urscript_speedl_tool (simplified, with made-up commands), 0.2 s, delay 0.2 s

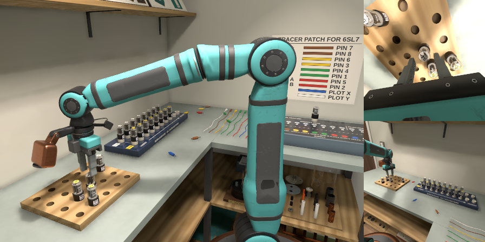R -306 418 749, 0 100 0, 80 0 -61, 42. Base. Camera 514, 0 33 95, 100 2 0

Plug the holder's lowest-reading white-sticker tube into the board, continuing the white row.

speedl(in_tool([-0.003, 0.001, 0.030, 0.00, 0.00, 0.00]), a=5)
rq_move(159)
set_base([0.000, 0.000, 0.00])
